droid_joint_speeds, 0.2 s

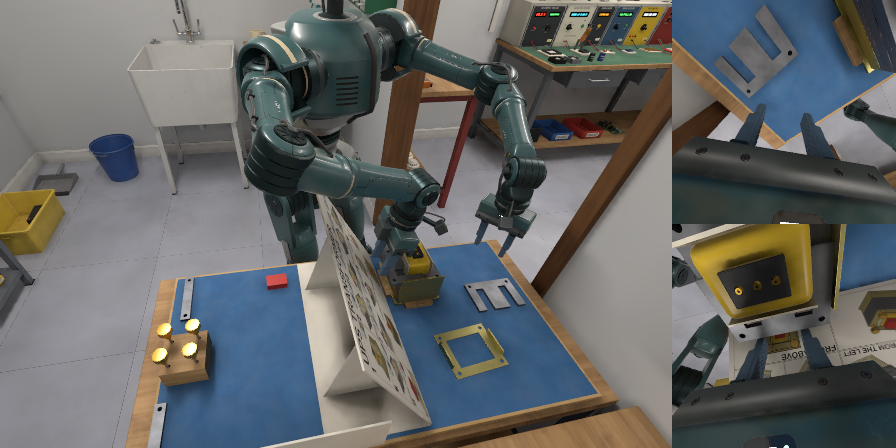R joints 93 40 -116 110 -92 81 17, 375 -207 100, -16 -20 -97, 80 -60 0, 47. L joints 85 7 -103 62 -88 75 -35, 541 17 104, 0 -1 -100, -100 0 0, 50. Torso joints 492. Base. Camera 641 -699 693, -48 58 -66, 75 66 4

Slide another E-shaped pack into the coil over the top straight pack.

[0.01, 0.19, -0.05, 0.18, -0.23, -0.46, 0.03, 0.58, -0.01, 0.00, 0.00, -0.02, 0.00, -0.01, -0.01, 0.55, 0.006, 0.000, 0.000, 0.00]
